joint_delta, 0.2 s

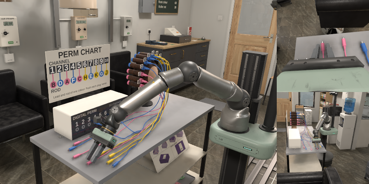R joints 24 58 -14 70 -105 -30 -87, 755 -337 822, 71 -1 -71, 0 -100 1, 22. Torso joints 438. Base. Camera 1343 374 1429, -74 -59 -32, -64 77 4

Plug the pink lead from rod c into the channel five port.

R501504503498504503494500 B500500500
